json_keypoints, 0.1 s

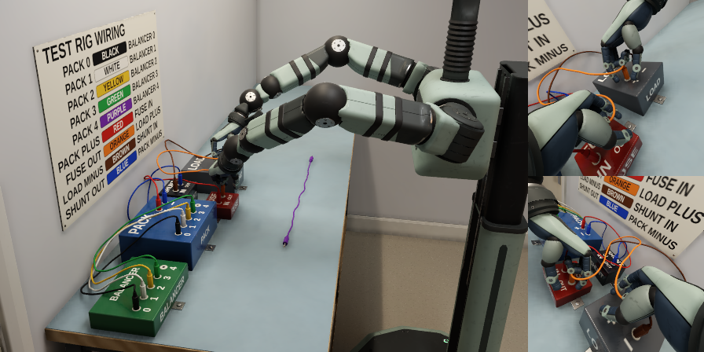R 645 -13 97, -17 40 -90, 90 43 2, 13, tips 13 21 104, 13 57 105, 5 36 59, -8 34 55. L 610 60 64, -17 -40 -90, -90 43 -2, 12, tips 12 -21 104, 13 -57 105, 6 -36 60, -8 -34 55. Base. Camera 268 1375 678, 17 -90 -40, -98 -19 1
{"right": {"points": [665.0, -60.7, 205.2, 630.0, -20.0, 96.6, 659.5, -6.1, 97.3], "thumb": [12.7, 21.5, 104.4], "index": [12.8, 57.3, 105.1], "middle": [5.2, 36.1, 59.4], "ring": [-8.2, 33.8, 55.2]}, "left": {"points": [631.3, 108.2, 172.1, 595.9, 67.1, 63.8, 625.1, 53.1, 64.4], "thumb": [12.5, -21.5, 104.3], "index": [12.8, -56.9, 105.3], "middle": [5.6, -36.0, 59.6], "ring": [-8.4, -34.1, 55.4]}, "base": [0.0, 0.0, 0.000]}

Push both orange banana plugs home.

{"right": {"points": [664.5, -62.1, 190.3, 628.1, -21.5, 82.2, 657.7, -7.5, 82.4], "thumb": [12.9, 20.9, 104.3], "index": [12.5, 57.5, 105.2], "middle": [5.0, 36.5, 61.9], "ring": [-8.2, 33.7, 54.7]}, "left": {"points": [630.9, 109.5, 156.6, 594.1, 68.5, 48.8, 623.3, 54.6, 48.9], "thumb": [12.4, -21.6, 104.3], "index": [12.7, -57.2, 105.3], "middle": [5.3, -36.6, 61.9], "ring": [-8.4, -34.1, 55.1]}, "base": [0.0, 0.1, 0.000]}
